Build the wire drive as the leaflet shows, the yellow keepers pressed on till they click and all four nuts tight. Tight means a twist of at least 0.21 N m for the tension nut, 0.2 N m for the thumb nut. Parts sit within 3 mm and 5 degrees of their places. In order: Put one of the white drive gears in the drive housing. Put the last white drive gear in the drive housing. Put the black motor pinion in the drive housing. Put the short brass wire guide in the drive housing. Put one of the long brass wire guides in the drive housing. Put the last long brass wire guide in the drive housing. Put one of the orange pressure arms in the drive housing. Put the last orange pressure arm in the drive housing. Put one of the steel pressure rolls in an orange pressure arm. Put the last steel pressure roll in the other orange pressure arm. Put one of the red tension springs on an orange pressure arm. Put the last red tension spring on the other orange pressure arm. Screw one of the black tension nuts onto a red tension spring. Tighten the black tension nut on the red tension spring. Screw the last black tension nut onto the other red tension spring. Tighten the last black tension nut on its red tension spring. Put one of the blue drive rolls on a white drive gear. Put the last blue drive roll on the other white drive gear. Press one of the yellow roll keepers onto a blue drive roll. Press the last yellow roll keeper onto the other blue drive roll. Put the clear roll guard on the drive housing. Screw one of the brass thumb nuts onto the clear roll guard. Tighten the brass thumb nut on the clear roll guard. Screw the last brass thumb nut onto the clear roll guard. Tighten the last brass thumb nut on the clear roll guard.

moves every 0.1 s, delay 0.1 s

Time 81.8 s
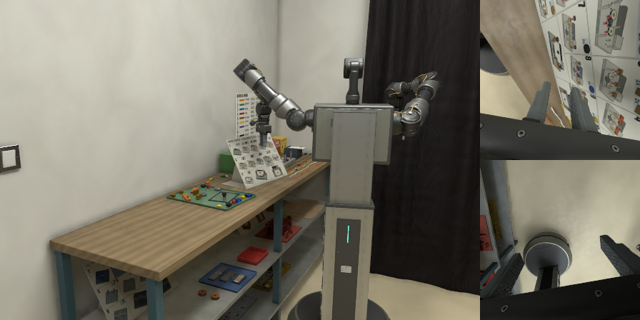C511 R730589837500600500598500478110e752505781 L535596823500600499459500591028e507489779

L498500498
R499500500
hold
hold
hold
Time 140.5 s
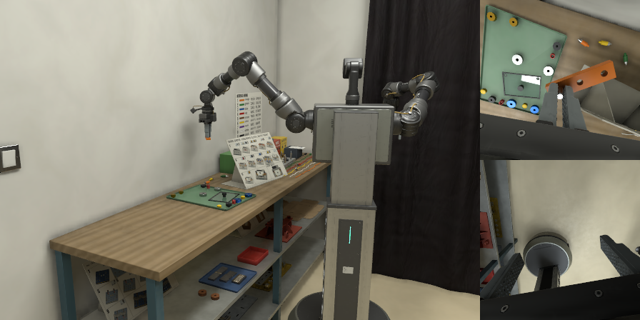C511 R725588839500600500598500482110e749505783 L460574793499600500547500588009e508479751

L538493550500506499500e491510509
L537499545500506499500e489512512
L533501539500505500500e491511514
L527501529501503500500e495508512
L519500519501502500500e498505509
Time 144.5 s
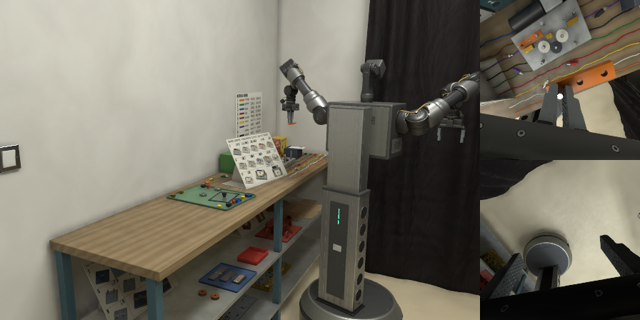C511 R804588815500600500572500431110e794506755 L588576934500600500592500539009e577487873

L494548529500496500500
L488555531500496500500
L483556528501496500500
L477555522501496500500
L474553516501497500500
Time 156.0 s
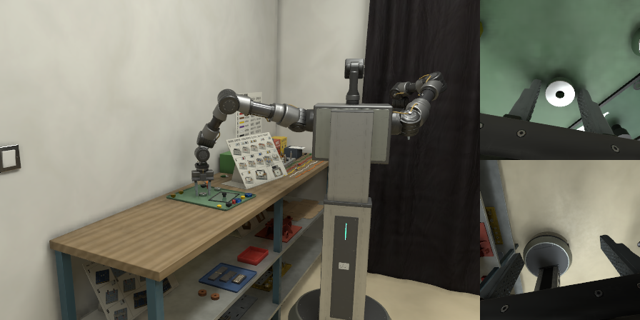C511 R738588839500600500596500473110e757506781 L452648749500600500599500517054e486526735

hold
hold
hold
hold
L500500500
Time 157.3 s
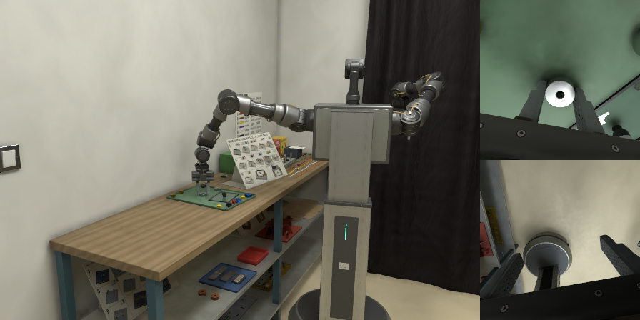C511 R738588839500600500596500473110e757506781 L452648749500600500599500517039e486526735

hold
L500493500
L500480500
L501462502500498500500
L503445508500496500500e516460495
L504435515500493500500
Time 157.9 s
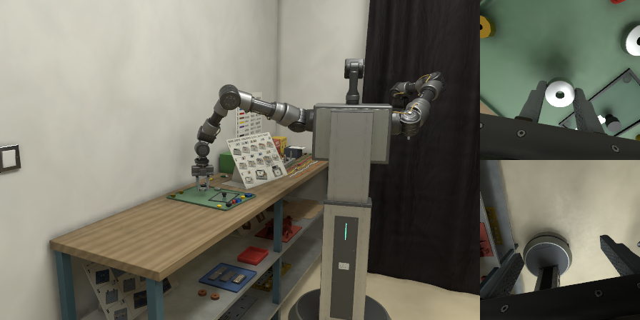C511 R737588839500600500596500473110e757506781 L452635750500600500598500519039e490516733

L506432520500491500500
L506432524500490499500
L506433525500489499500
L506433525500489499500
L506433524501489500500
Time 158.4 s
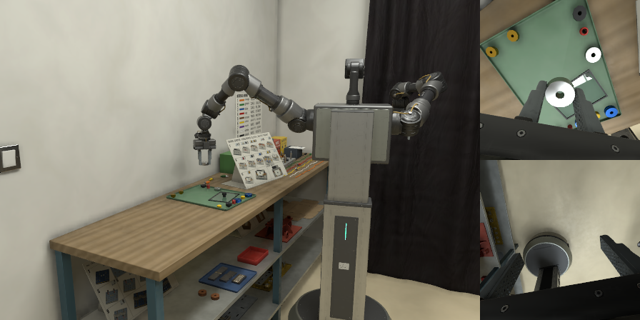C511 R738588839500600500596500473110e757506781 L455602761500600500594500535039e501494736

L506437523501490500500
L505445520500491500500e519477506
L504457516500493499500e509491497
L502471511500496499500e502501491
L501484506500498499500e499504493
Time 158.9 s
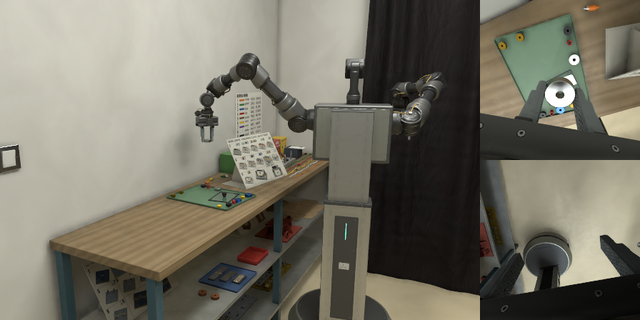C511 R738589839500600500596500473110e757506781 L457578770500600500588500547039e509485736

L500493502500499500500e499502498
hold
hold
hold
L500500499
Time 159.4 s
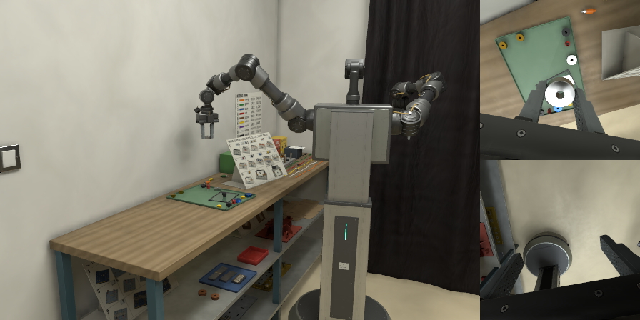C511 R738588839500600500596500473110e757506781 L457576771500600500588500548039e509485736

hold
hold
L500500499
hold
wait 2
B502500496
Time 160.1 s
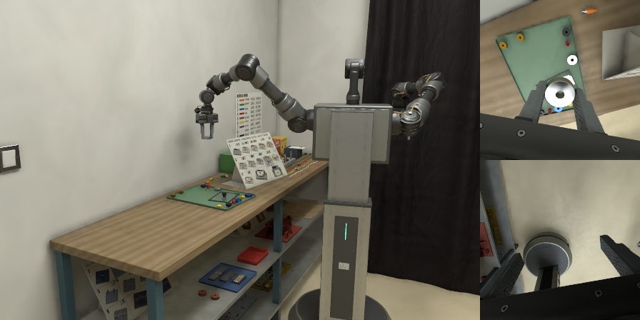C511 R738588839500600500596500473110e757506781 L457576770500600500588500548039e509485736

B510500485
B521499469
R503502502 L503499505 B532499453
B541498441
L504498506 B547497433
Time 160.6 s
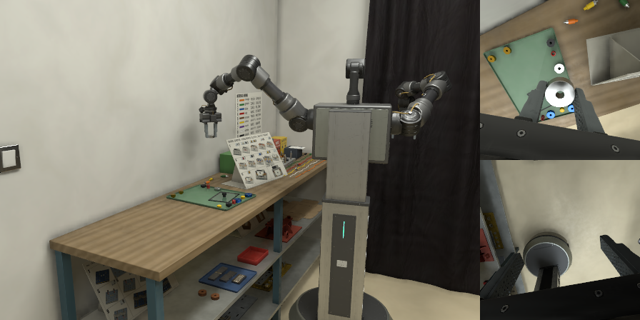C511 R751588836500600500593500464110e768506777 L465577796500600501592499539039e516485761

R503501500 B551496425
B551496426
B548497431
B544497438
B537498447
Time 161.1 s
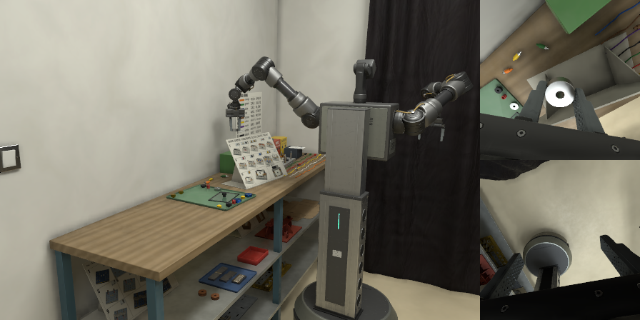C511 R788589826500600500581500441110e788506763 L501576861500600500599500514039e540485814

B528499461
R498498499 L498499497 B517499477
L496500496
R496497499 L495500495
R496498499
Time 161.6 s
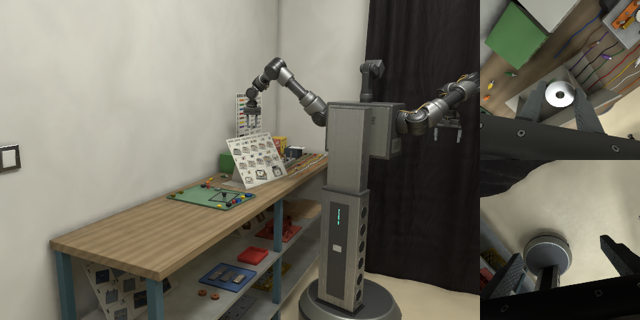C511 R802589820500600500574500433110e793506759 L519576883500600500600500504039e550485828

hold
hold
hold
hold
hold
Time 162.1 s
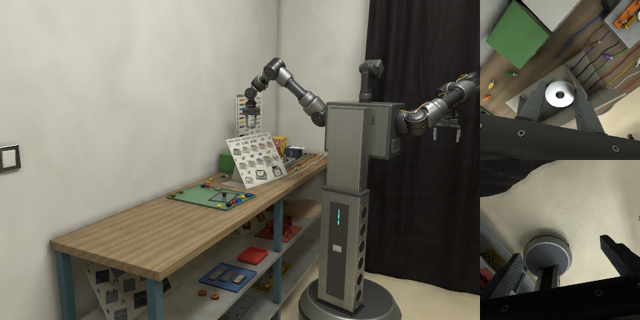C511 R801589820500600500574500433110e793506759 L519576882500600500600500504039e550485828

hold
hold
hold
L506504510500502500500
L511510522500505500500
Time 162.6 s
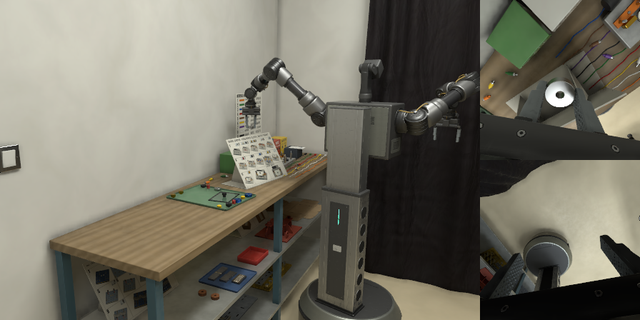C511 R801588820500600500574500433110e793506759 L519576882500600500600500504039e550485829

L518518537500508500500
L525523548500510500500
L531527553500512500500
L535527553500513500500
L538526549501512500500
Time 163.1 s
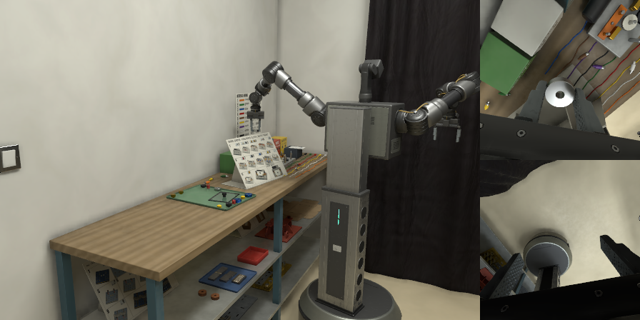C511 R800588820500600500574500433110e793506759 L530587903500600499599500488039e550492848

L540527546501512500500
L540532542501512500500
L540538538500511500500
L538544533500510500500
L535548528501509500500
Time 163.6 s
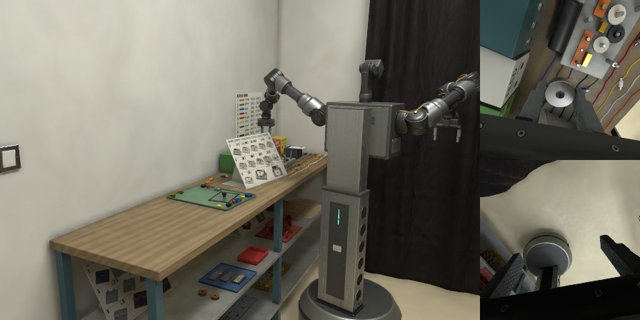C511 R801588820500600500574500433110e793506759 L549603924500600499595500469039e554504870

L530544522501507500500
L526538517501506500500
L518526512501504500500
L512516507501503500500
L506506504
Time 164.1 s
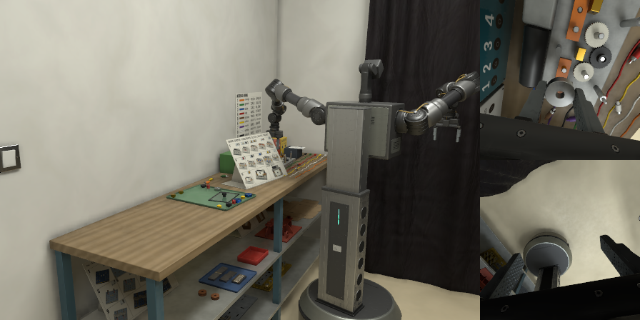C511 R801588820500600500574500433110e793506759 L562622933500600500591500459039e557517881

hold
hold
hold
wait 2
L501499500
hold
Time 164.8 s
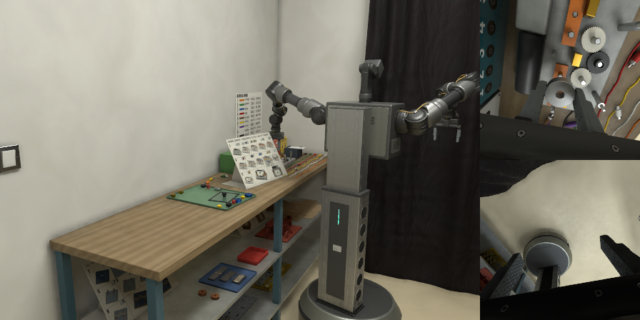C511 R801588820500600500574500433110e793506759 L563623934500600500591500458039e557518881

hold
hold
L500508500
L499517500
L499523499
L499523500
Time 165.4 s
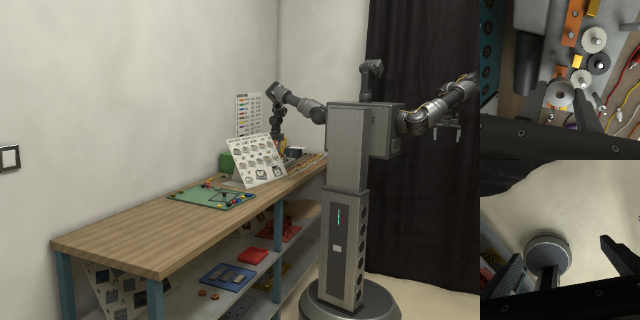C511 R801588820500600500574500433110e793506759 L563627934500600500591500458039e556521883

L500519500500500500500
L501513500
L501508500
L501507499
L500504499
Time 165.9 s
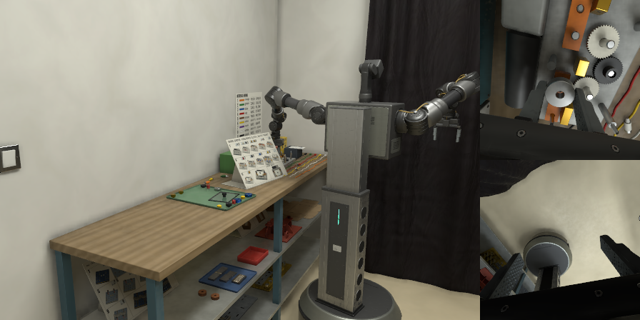C511 R801588820500600500574500433110e793506759 L563635934500600500591500458039e556527884

hold
hold
hold
L500503500
L500506500
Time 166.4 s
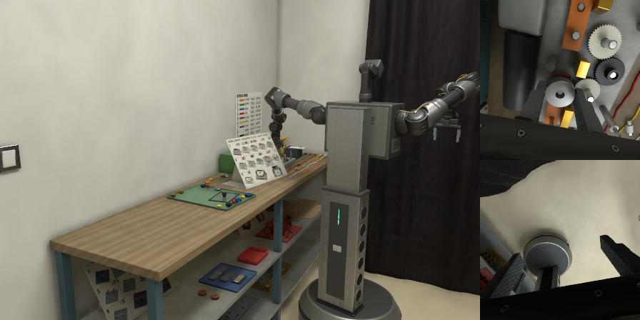C511 R801588820500600500574500433110e793506759 L563636934500600500591500458039e556528884

L500508500
L500506500
hold
hold
L500500499500500500510
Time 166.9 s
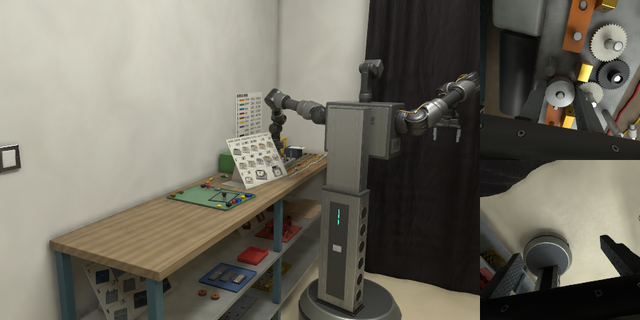C511 R801588820500600500574500433110e793506759 L563639934500600500591500458039e555530885

L500500500500500500507
hold
L500500500
L500498499
L500489499
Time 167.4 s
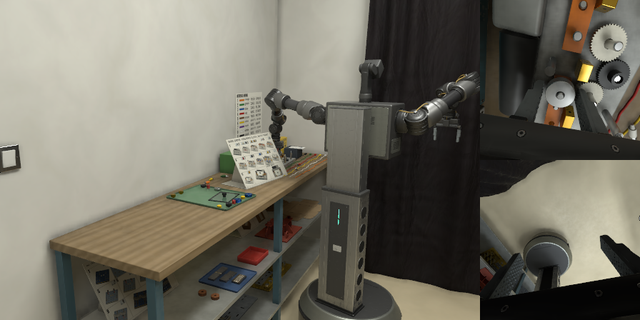C511 R801588820500600500574500433110e793506759 L563639934500600500591500458046e555530885

L500477500500500500509
L500460499500501500500
L500447496500503500500
L501439491500507500500
L502439485499512500500
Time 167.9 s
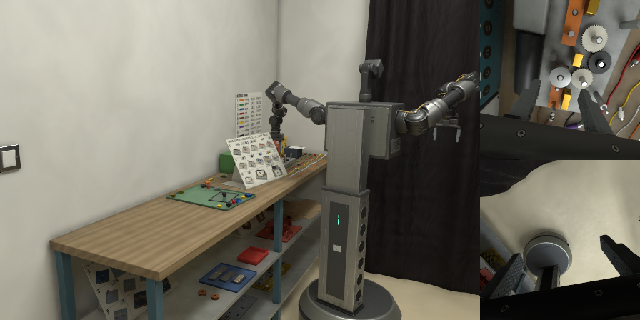C511 R801588820500600500574500433110e793506759 L563619933500600501589500454055e557514879

L505439482499515500500
L509441483500516500500
L514441488500516500500
L518443493499516500500
L518451498499514500500
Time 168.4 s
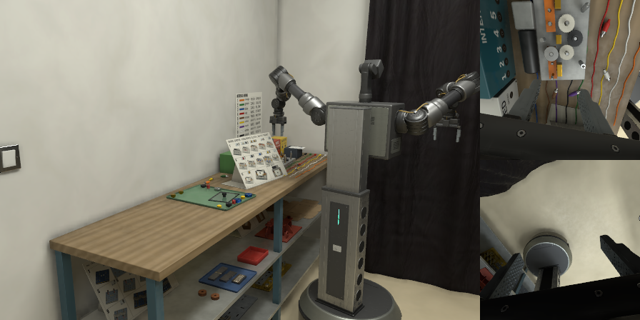C511 R800588819500600500574500433110e793506759 L568589926500600501574501433055e563491867

L515461500499512499500
L510472502499508499500
L505482502500505500500
L502492501500502500500
hold
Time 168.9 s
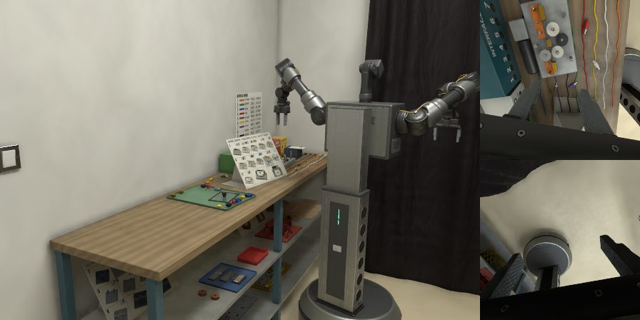C511 R801588820500600500574500433110e793506759 L573576926500600500565500424055e569484864

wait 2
L500500500
B499500501
B493500509
B483500525
R497498500 L496500498 B470499540
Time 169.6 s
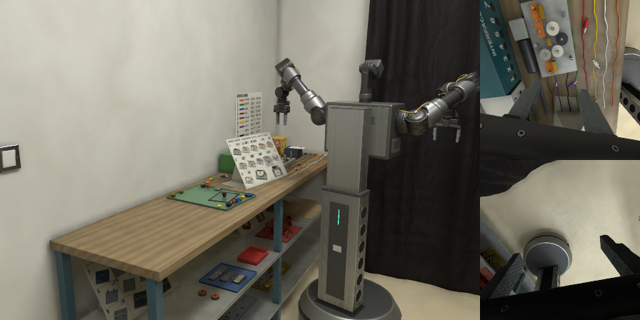C511 R799589822499600500576500435110e791506763 L568576923500600500567500425055e563484858

B460499550
R494496497 B454498557
L498498496 B452498562
B454498561
B460499552
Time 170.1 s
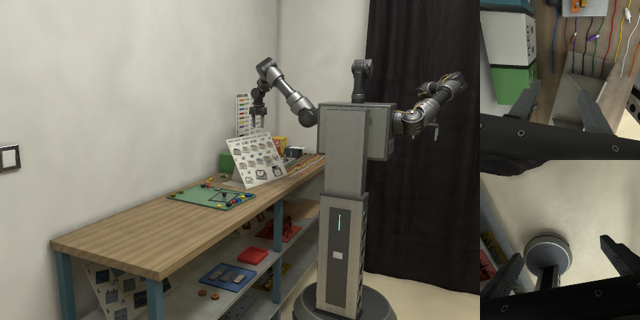C511 R768588833500600500588500453110e773506774 L521577882501600500581500441055e531484817

B469500540
B481500524
L503500503
R505503502 L505500505
hold
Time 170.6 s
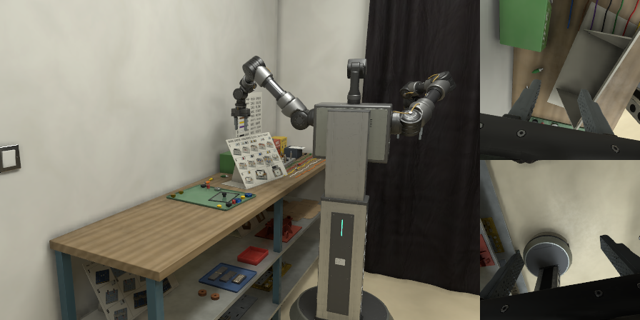C511 R753588835500600500592500462110e767506776 L503576859501600501586500450055e521484800

hold
hold
hold
hold
R501501501
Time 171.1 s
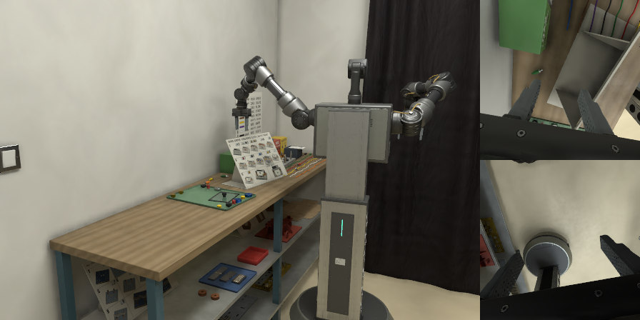C511 R753588835500600500592500462110e767506776 L503576859500600500587500450055e521484800

hold
hold
hold
B498500503
B491500514
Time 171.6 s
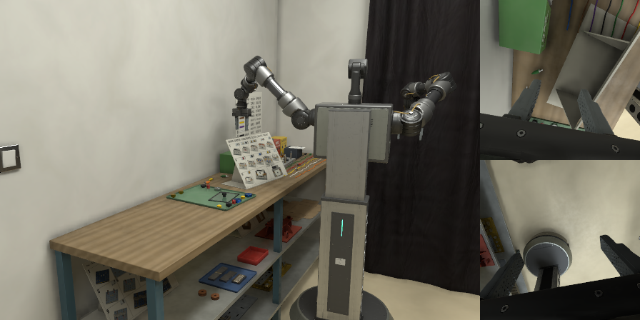C511 R754588836500600500593500462110e767506777 L503576860500600500587500450055e521484799

B479499531
R498499498 L497499497 B467499547
R495496496 L494499493 B459498558
B455498564
R498498498 B455498565
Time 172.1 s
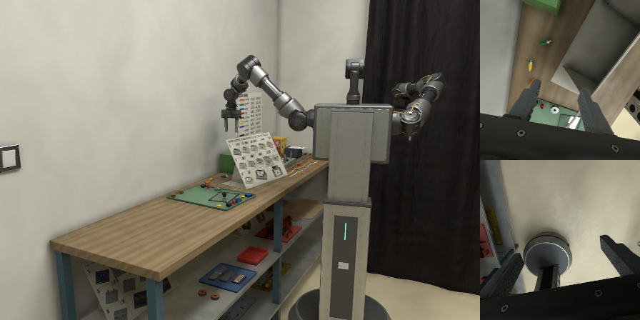C511 R731588839500600500597500476110e751506783 L480576824500600500593500464055e506484762

B458498558
L504499502 B467499547
B479499531
R503502503 L502500504
R503502503 L502501506
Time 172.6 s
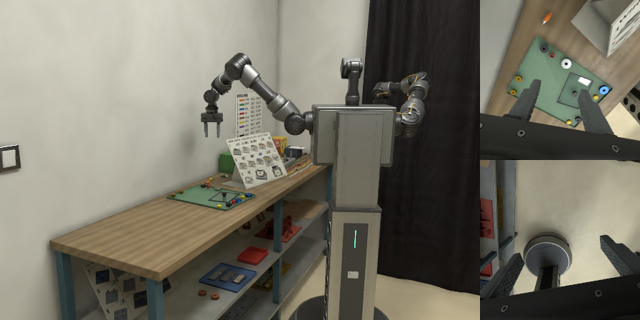C511 R707588836500600500600500493110e738506785 L462576779500600501598500480055e498484729

hold
L502500503
R500499498
hold
hold
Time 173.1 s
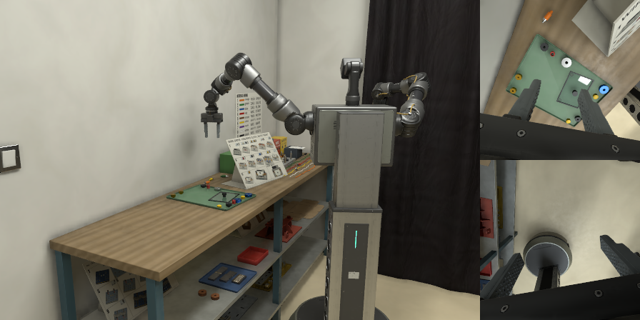C511 R708588837500600500600500493110e739506785 L463576781500600500598500480055e498484730

hold
hold
hold
hold
L503509496500503500500
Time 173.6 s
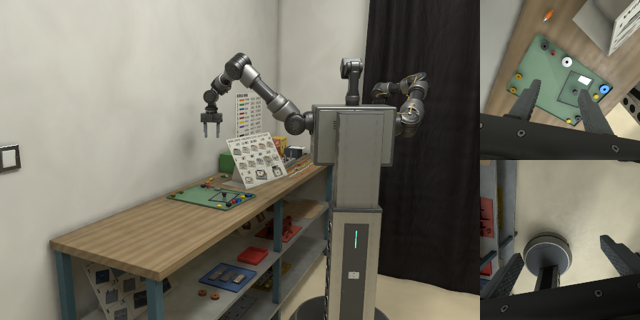C511 R708589837500600500600500493110e739506785 L462576781500600500598500480055e498484730

L506521494500507500500
L511537490500511500500
L514547487500514500500
L515556486500515500500
L512559488500513500500
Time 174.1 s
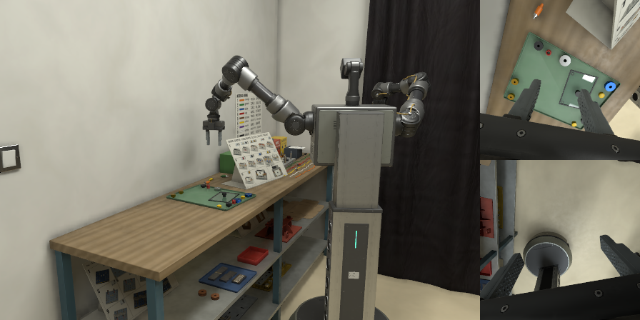C511 R708588837500600500600500493110e739506785 L467592777500600500593500464055e492491727

L507561493500508500500
L503561498
L501561500
L500559500
L500551500
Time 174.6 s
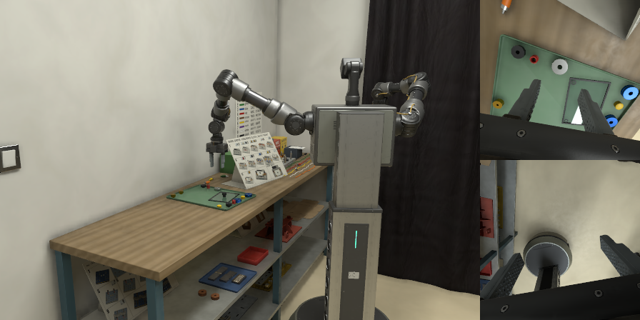C511 R708588837500600500600500493110e739506785 L469622775500600500589499455055e480510732

L500542499
L501529500
L501518500
L500508501
hold
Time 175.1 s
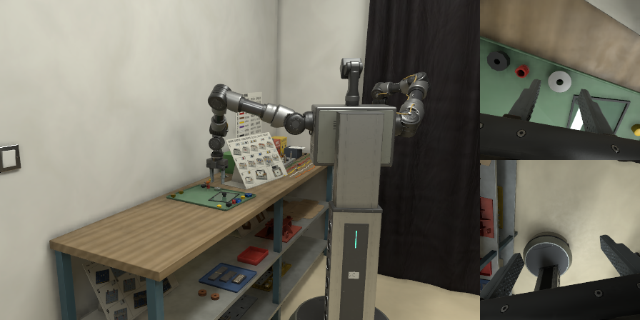C511 R708588837500600500600500493110e739506785 L469639774500600500590500456055e476521735

hold
hold
L500506499
L500513498
L500519498
L500518499
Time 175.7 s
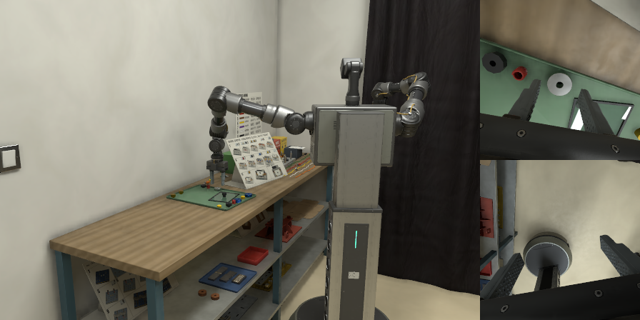C511 R708588837500600500600500493110e739506785 L469642774500600500590500455055e475525735

L500515500
L500510500
L500505500
hold
hold
